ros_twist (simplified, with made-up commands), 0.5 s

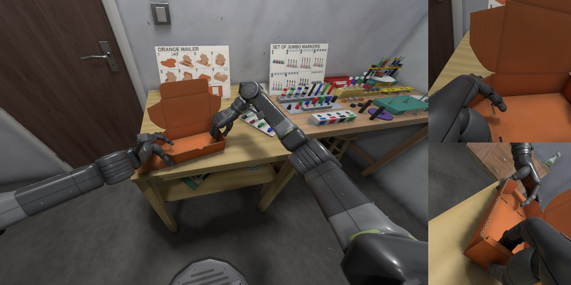R 596 -150 834, 3 12 -99, -19 98 11, 5, tips 16 35 124, 22 55 124, 6 55 124, -11 44 55, -22 42 51. L 567 55 840, 25 -70 -67, -96 -26 -9, 96, tips -7 19 115, 21 -65 126, 4 -135 116, -16 -136 107, -36 -119 90. Base. Head -12 36. Camera 159 -18 1267, 68 -17 -71, -21 -98 3

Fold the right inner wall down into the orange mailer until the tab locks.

right_twist: {linear: {x: 0.000, y: 0.000, z: 0.000}, angular: {x: 0.00, y: 0.00, z: 0.00}}
right_gripper: {position: 0.000}
right_thumb: {thumb_x: -0.001, thumb_y: -0.003, thumb_z: 0.000}
right_index: {index_x: 0.000, index_y: 0.000, index_z: 0.000}
right_middle: {middle_x: 0.000, middle_y: 0.000, middle_z: 0.000}
right_ring: {ring_x: 0.000, ring_y: 0.000, ring_z: 0.000}
right_little: {little_x: 0.000, little_y: 0.000, little_z: 0.000}
left_twist: {linear: {x: 0.000, y: 0.000, z: 0.000}, angular: {x: 0.00, y: 0.00, z: 0.00}}
left_gripper: {position: 0.096}
left_thumb: {thumb_x: 0.040, thumb_y: 0.004, thumb_z: 0.002}
left_index: {index_x: 0.000, index_y: 0.000, index_z: 0.000}
left_middle: {middle_x: 0.001, middle_y: 0.014, middle_z: 0.011}
left_ring: {ring_x: 0.000, ring_y: 0.001, ring_z: -0.002}
left_little: {little_x: 0.000, little_y: 0.000, little_z: 0.000}
cmd_vel: {linear: {x: 0.000, y: 0.000}, angular: {z: 0.000}}
head: {pan: 0.00, tilt: 0.00}
